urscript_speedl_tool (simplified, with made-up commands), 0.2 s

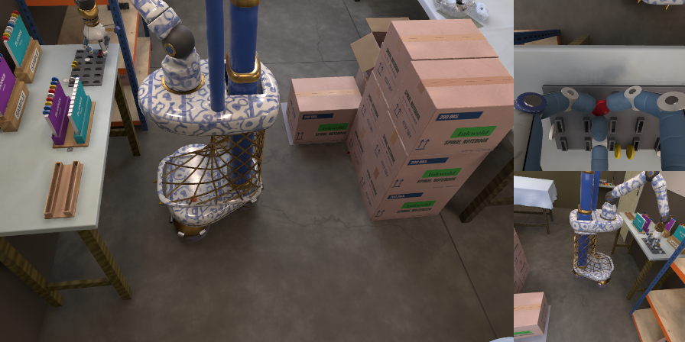R -609 1112 1423, 1 100 0, -39 0 -92, 17, tips 0 -13 133, 15 9 132, -16 10 133. Base. Camera 1915, 4 80 59, 100 -6 0

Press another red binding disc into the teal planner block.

speedl(in_tool([0.000, 0.000, -0.058, 0.00, 0.00, 0.00]), a=5)
rq_move(251)
set_thumb([0.000, 0.000, 0.000])
set_index([0.000, 0.000, 0.000])
set_middle([0.000, 0.000, 0.000])
set_base([0.000, 0.000, 0.00])
